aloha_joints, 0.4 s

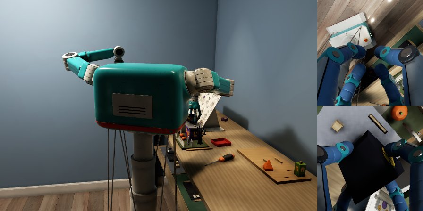R joints 70 33 -71 73 78 -82 25, 530 -151 134, 0 1 -100, 89 46 1, 57, tips 0 -35 123, 31 0 123, 0 35 123, -25 0 123. L joints 76 77 -53 119 104 -100 -97, 381 304 358, -1 1 -100, 92 38 0, 20, tips 0 17 123, 17 0 123, 0 -17 123, -17 0 123. Torso joints 555. Base. Camera -1259 -485 658, 93 30 -23, 31 -95 0
[1.319, 1.347, -0.934, 2.070, 1.820, -1.748, -1.698, 0.16, 0.000, 0.017, 0.123, 0.017, 0.000, 0.123, 0.000, -0.017, 0.123, -0.017, 0.000, 0.123, 1.225, 0.572, -1.236, 1.270, 1.363, -1.437, 0.440, 0.45, 0.000, -0.035, 0.123, 0.031, 0.000, 0.123, 0.000, 0.035, 0.123, -0.025, 0.000, 0.123, 0.555, 0.000, 0.000, 0.000]

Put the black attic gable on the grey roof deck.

[1.317, 1.347, -0.934, 2.071, 1.819, -1.747, -1.698, 0.16, 0.000, 0.017, 0.123, 0.016, 0.000, 0.123, 0.000, -0.017, 0.122, -0.018, 0.000, 0.123, 1.220, 0.564, -1.266, 1.254, 1.365, -1.404, 0.436, 0.33, 0.000, -0.024, 0.120, 0.015, -0.001, 0.118, -0.002, 0.020, 0.119, -0.012, -0.001, 0.118, 0.556, 0.000, 0.000, 0.000]
